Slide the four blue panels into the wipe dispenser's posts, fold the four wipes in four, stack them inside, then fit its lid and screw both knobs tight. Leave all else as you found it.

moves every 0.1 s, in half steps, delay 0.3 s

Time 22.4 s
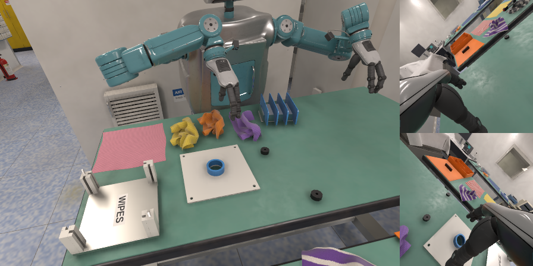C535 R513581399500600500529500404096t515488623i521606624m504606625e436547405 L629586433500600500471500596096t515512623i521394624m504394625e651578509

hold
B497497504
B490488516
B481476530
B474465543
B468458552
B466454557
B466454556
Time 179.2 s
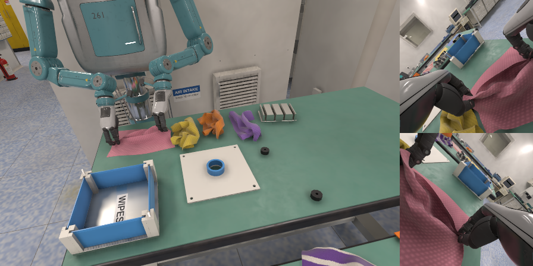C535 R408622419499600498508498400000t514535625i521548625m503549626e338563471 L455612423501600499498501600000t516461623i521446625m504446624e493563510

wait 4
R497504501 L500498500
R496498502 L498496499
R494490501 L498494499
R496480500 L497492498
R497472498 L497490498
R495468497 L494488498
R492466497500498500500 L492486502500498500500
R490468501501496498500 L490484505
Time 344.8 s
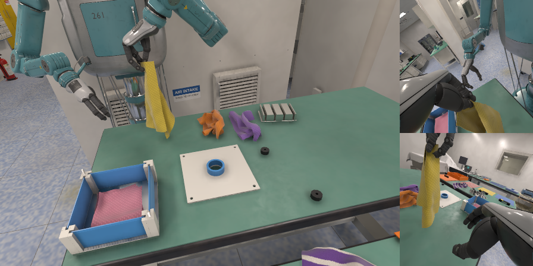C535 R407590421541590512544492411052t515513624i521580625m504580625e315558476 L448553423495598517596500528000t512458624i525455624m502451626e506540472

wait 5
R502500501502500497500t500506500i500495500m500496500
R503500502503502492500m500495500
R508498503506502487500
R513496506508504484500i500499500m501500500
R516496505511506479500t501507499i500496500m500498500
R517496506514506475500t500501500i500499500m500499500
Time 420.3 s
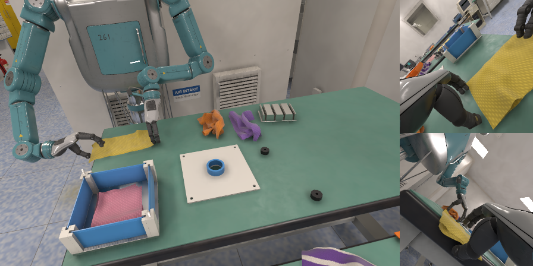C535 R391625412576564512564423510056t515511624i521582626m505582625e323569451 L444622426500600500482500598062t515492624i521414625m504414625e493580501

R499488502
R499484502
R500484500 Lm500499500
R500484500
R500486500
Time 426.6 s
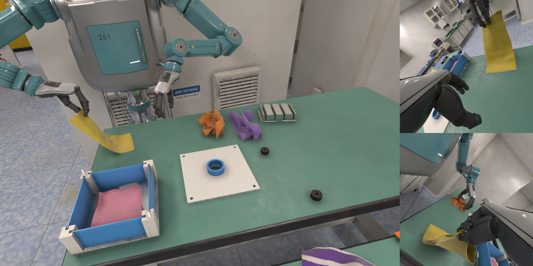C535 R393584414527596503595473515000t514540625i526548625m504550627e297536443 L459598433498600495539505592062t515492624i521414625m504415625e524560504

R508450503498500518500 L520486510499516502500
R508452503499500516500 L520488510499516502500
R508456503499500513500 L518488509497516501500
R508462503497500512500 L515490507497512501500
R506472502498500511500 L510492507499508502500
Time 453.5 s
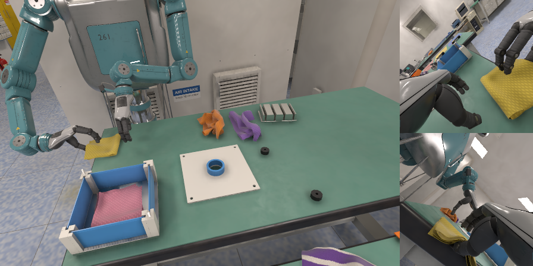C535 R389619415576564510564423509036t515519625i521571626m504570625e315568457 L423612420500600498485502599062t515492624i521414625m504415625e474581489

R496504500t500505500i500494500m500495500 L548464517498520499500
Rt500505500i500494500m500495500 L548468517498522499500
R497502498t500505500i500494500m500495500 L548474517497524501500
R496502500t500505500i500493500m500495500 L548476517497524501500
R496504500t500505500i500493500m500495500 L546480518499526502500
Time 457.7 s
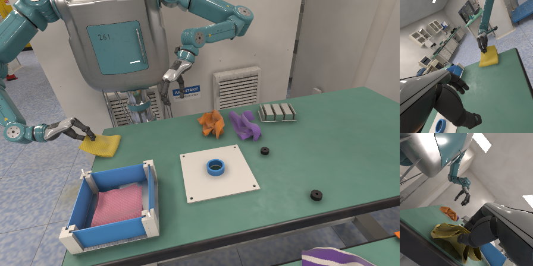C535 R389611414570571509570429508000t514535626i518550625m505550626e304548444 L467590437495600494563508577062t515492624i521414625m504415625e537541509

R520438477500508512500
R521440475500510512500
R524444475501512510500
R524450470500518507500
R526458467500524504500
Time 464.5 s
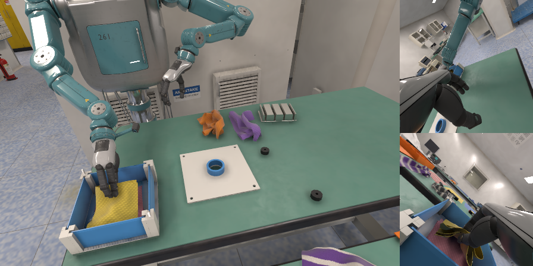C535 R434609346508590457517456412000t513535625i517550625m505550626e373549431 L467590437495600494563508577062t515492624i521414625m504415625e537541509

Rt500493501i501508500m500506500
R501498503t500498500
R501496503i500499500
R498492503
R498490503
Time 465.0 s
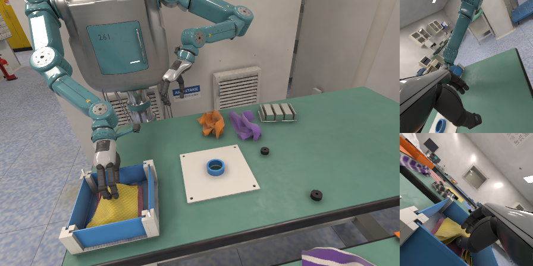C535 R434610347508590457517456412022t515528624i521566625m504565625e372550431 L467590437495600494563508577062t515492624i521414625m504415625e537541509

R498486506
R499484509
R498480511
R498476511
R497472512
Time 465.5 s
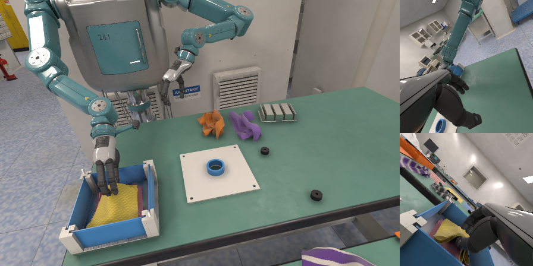C535 R434607348508590457517456412021t516529624i521565625m504565625e369550430 L467590437495600494563508577062t515492624i521414625m504415625e537541509

R497470515
R497468515
R497464515
R496462517
R497460519e477484488
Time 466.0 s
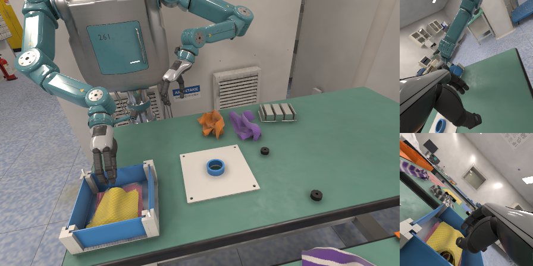C535 R433600352508590457517456412021t516529624i521565625m504565625e362550428 L467590437495600494563508577062t515492624i521414625m504415625e537541509

R497464519
R496468517
R498476511
R498482506
R500492504
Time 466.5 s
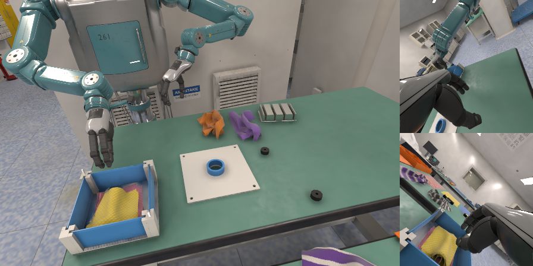C535 R432590356508590457517456412021t516529624i521565625m504565625e356547425 L467590437495600494563508577062t515492624i521414625m504415625e537541509

hold
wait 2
R502506497503500499500
R503510492504500500500
R504520486508500503500
R506528480511500502500
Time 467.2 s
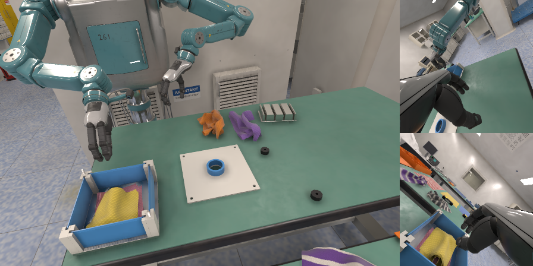C535 R432587358508590457517456412021t516529624i521565625m504565625e355546425 L467590437495600494563508577062t515492624i521414625m504415625e537541509

R510536473513500501500
R511538472515500503500
R510538473513500501500
R505536477512500503500
R501534484511500502500
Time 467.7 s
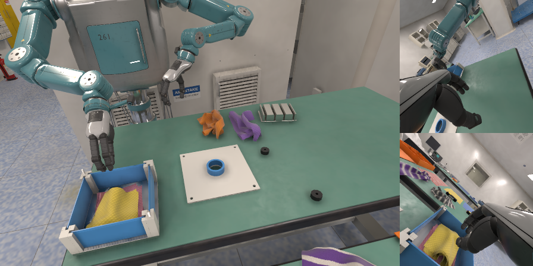C535 R433593354507593464517464408021t515529624i521565625m504565625e360546425 L467590437495600494563508577062t515492624i521414625m504415625e537541509

R500530488507498500500e527490503
R497528493504500500500e518492502
R493524496e513496501
R494524498502500501500
R492520497503500499500
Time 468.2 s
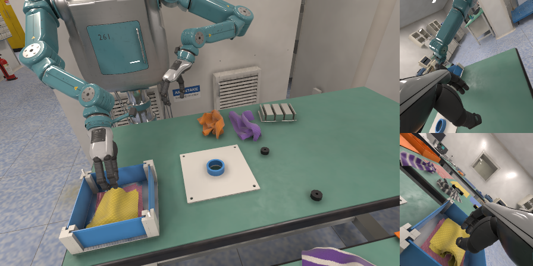C535 R435603349505597475518474405021t515529624i521565625m504565625e371544427 L467590437495600494563508577062t515492624i521414625m504415625e537541509

R491520499
R489520498
R488520500
R488516500
R489512498
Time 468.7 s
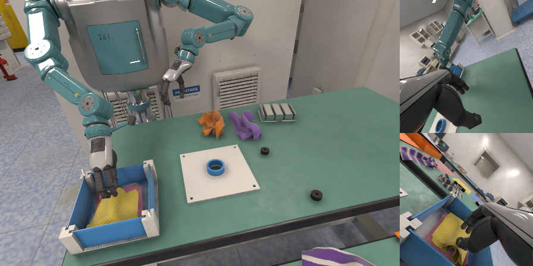C535 R433609348505597477518476405021t515529624i521565625m504565625e373544428 L467590437495600494563508577062t515492624i521414625m504415625e537541509

R491510496
R494506498
R497502501
hold
R498502499
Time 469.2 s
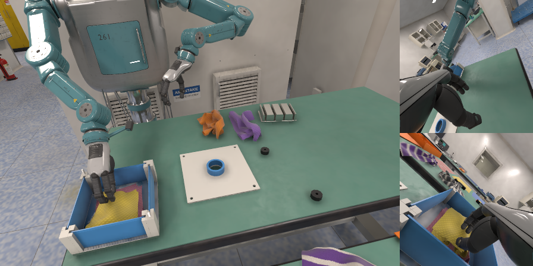C535 R430613347505597477518476405021t515529624i521565625m504565625e373546428 L467590437495600494563508577062t515492624i521414625m504415625e537541509

hold
hold
hold
hold
R500496500
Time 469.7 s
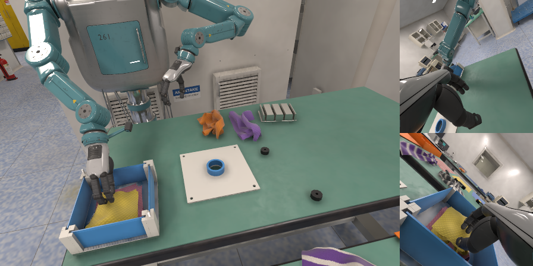C535 R429613347505597477518476405021t516529624i521565625m504565625e372546428 L467590437495600494563508577062t515492624i521414625m504415625e537541509

R500492500
R500486500
R500480500499500502500
R500474500497498501500
R502468501496498500500
R501460506496500500500
R505454510496500500500
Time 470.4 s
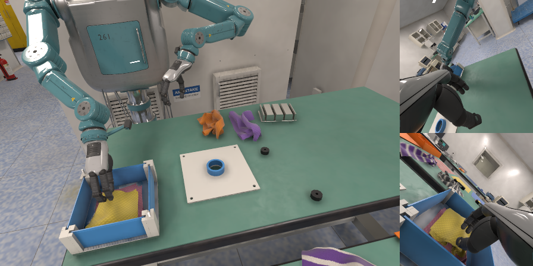C535 R429611347504597476518476405021t515529624i521565625m504565625e370545427 L467590437495600494563508577062t515492624i521414625m504415625e537541509

R507446514494500498500e471484486
R509442515492500497500e472482484
R509444515494500498500
R507454514494500498500
R505464510496500500500
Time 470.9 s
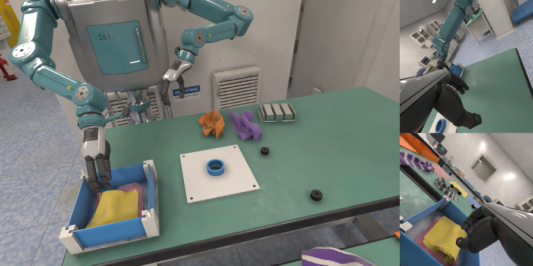C535 R430599349505596472518471406021t515529624i521565625m504565625e363543424 L467590437495600494563508577062t515492624i521414625m504415625e537541509

R505478508497500501500
R502490504
hold
hold
R500498500 L500498500
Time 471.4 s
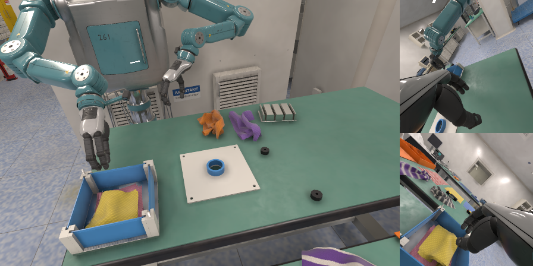C535 R432588352506594467518466408021t515529624i521565625m504565625e359540422 L467590437495600494563508577062t515492624i521414625m504415625e537541509

R500488500e503514514 L500490500e501490503
R500470500498500499500e509520530 L500474500e497476505
R500456500e516512541 L499456502e496462507
R500446500e522500540 L499448502e497456505
R500446500e524494537 L500446500e498456503
R500456500e523488534 L501452498e497460505
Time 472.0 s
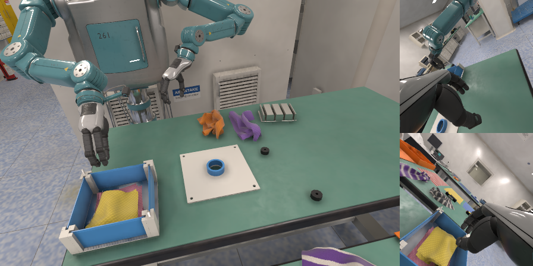C535 R432585352506594467518466408021t515529624i521565625m504565625e359542425 L467587437495600494563508577062t515492624i521414625m504415625e537539509

R500464500e526484533 L500460500e496462507
R500472500e529482536 L499472502e493466507
R500488500e528496530
Re515506517
hold
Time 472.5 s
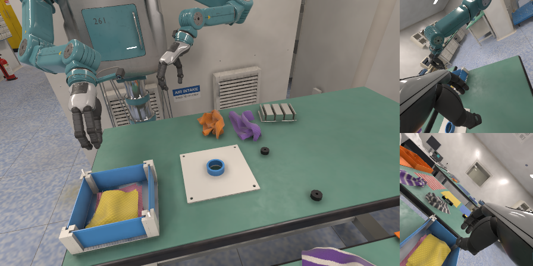C535 R432572352507594467518466408021t515529624i521565625m504565625e365540434 L467574437495600494563508577062t515492624i521414625m504415625e536528510

R501496498500500500500
hold
R501498503t500497500i500503500m500503500 L503500499t500503500i500498500m500497500
R496500509500498500500t500491500i500509500m500509500 L510504499500496500500t500508500i500492500m500492500
R491504521502496501500t500489500i500511500m500511500e476512501 L520508499500492500500t500509500i500492500m500491500
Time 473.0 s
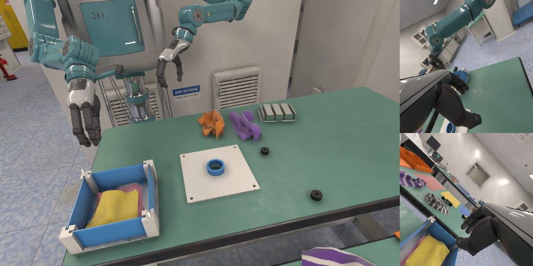C535 R432570352506594467518466408021t515529624i521565625m504565625e369539439 L467573437495600494563508577062t515492624i521414625m504415625e535526511

R486506541503494502500e457520503 L533516500500484500500i500494500
R481508559504492500500e449530512 L548524500500476500500
R476510575504490500500e443538525 L565532499503470499500
R472512584506488502500e442538531 L574536500503468499500
R471512589508488503500e442536534 L577538499501466498500
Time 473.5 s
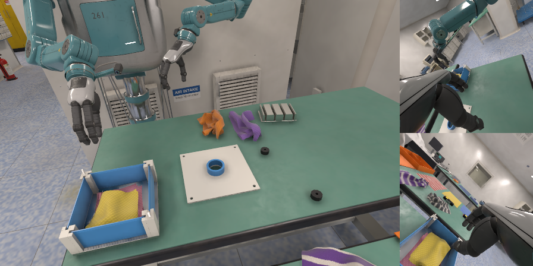C535 R431571357507594468521467408041t515519624i521575625m504575625e364542439 L471574437495600494558508581078t515500624i521407626m504406625e536524513

R470514590508488503500e444532535 L577538499501464498500
R468516589508488503500e447534545 L574538500503464499500
R467520588506488502500e450532548 L570538502503466499500
R462524588506488502500e444528550 L565540506503468499500
R460526588505486503500e440520549 L561540509504470498500
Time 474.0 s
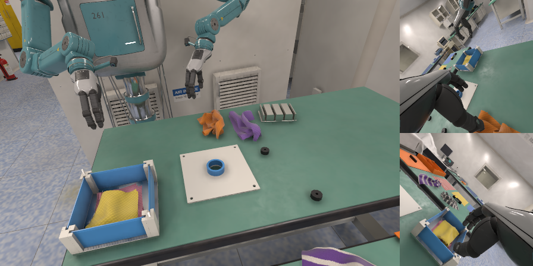C535 R424574379509596473530472409043t515518624i521576625m504576625e349551447 L490584437498600494532506595080t515501624i521406626m504406625e538518521

R460530588505486503500e437514550 L558538509504470498500
R461532587505488503500e437508550 L555540511506470499500
R461530582506488502500 L546540510504476500500
R462526573504490500500 L535540508503480499500
R469522559503492502500 L524538504501488498500
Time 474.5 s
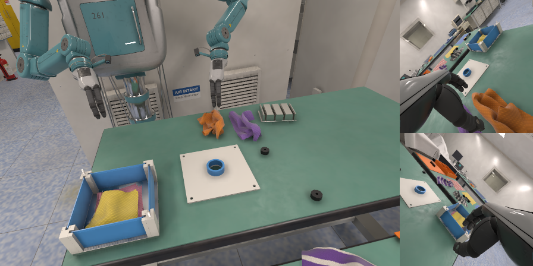C535 R414580402510597478541476412043t515518624i521576625m504576625e333558461 L507594439499600497503503600080t515501624i521406626m504406625e538518525

R475518546502494501500 L513534501501494498500
R485512531502496501500 L506524502
R491506518500496500500 L502516501500498500500
R495502508500498500500
hold
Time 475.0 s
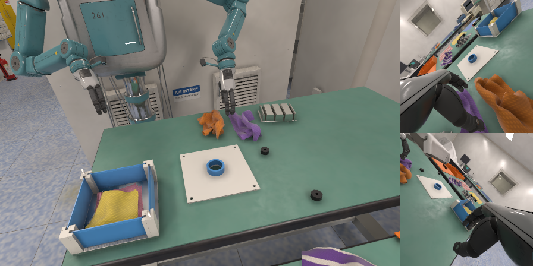C535 R405586420510598482549479415043t515518624i521576625m504576625e319558472 L516604440499600500487500599080t515501624i521406626m504406625e535524526

hold
hold
L500506500
L500512500
L500522500
L500532500501500498500
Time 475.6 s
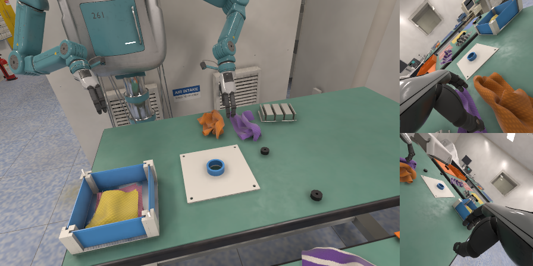C535 R404587423511598482550479416043t515518624i521576625m504576625e317558474 L516606441499600500486500599080t515501624i521406626m504406625e534526527

L500540500
L500540500
L500538500
L498534499
L496524500
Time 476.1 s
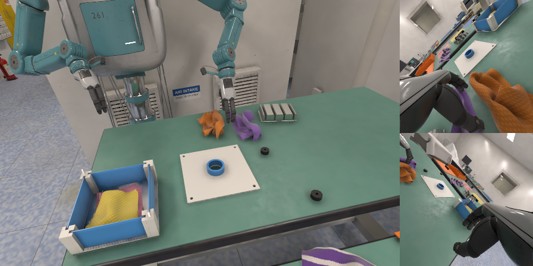C535 R404587423511598482550479416043t515518624i521576625m504576625e317558474 L516613441500600500486500599080t515501624i521406626m504406625e532531526

L491516499
L485510497
L482508495
L476504494
L469502492
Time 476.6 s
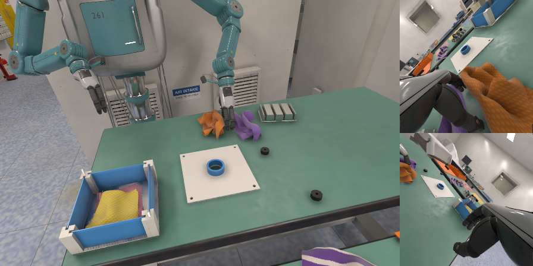C535 R404587423511598482550479416043t515518624i521576625m504576625e317558474 L515621441500600500486500599080t515501624i521406626m504406625e528536526

L465498492
L462498489
L460500488
L457502489
L454500490
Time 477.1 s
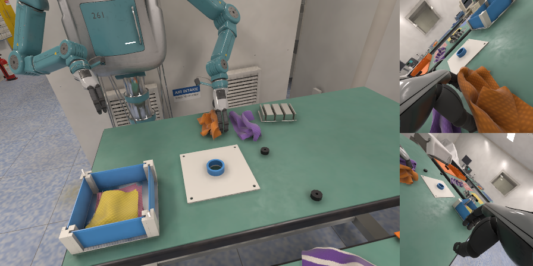C535 R404587423511598482550479416043t515518624i521576625m504576625e317558474 L508622439500600500486500599080t515501624i521406626m504406625e524541525

L451500487
L449500486
L446500484
L445500486
L445500486
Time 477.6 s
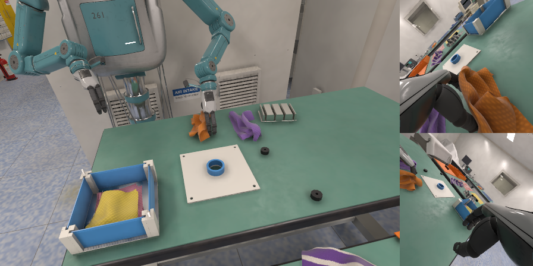C535 R404587423511598482550479416043t515518624i521576625m504576625e317558474 L497622436500600500486500599080t515501624i521406626m504406625e518547523

L447500487
L445500486e471522482
L445500486
L445500486
L447500487
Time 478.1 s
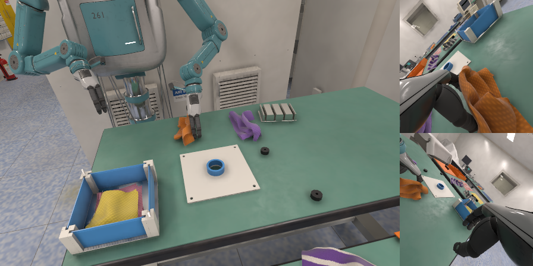C535 R404587423511598482550479416043t515518624i521576625m504576625e317558474 L482622432500600500486500599080t515501624i521406626m504406625e510555520

L447500487
L448500485
L449500486
L453500488
L459500490
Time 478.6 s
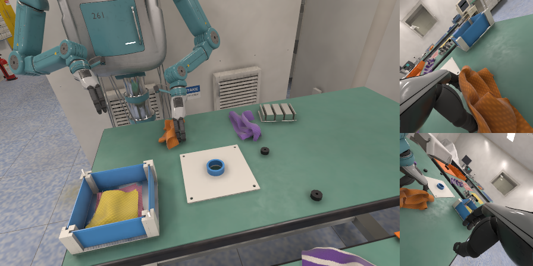C535 R404587423511598482550479416043t515518624i521576625m504576625e317558474 L468622428500600500486500599080t515501624i521406626m504406625e500560515

L465500492
L474500493
L482500495
L489500495
L494500498
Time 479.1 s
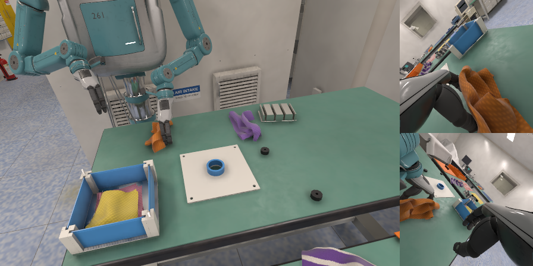C535 R404587423511598482550479416043t515518624i521576625m504576625e317558474 L456622425500600500486500599080t515501624i521406626m504406625e491564511

hold
hold
hold
R502502501 L504496500t500494500i500505500m500506500
R502504504498500499500 L506490502t500488500i500511500m500511500
